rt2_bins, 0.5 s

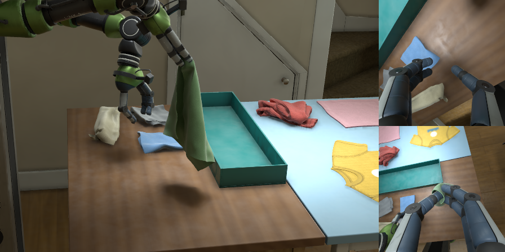R 379 -182 374, 58 1 -82, -7 -100 -5, 0, tips 0 -4 146, 12 8 148, -12 4 147. L 296 33 143, 26 0 -97, -74 -65 -19, 36, tips 0 27 145, 12 -26 147, -12 -26 146. Base. Camera 127 -1543 788, 18 90 -39, 98 -18 4

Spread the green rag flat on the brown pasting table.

0 128 128 128 128 128 128 255 128 128 128 128 128 128 128 128 128 128 128 128 128 128 128 181 128 128 128 128 128 128 128 128 128 128 128 128
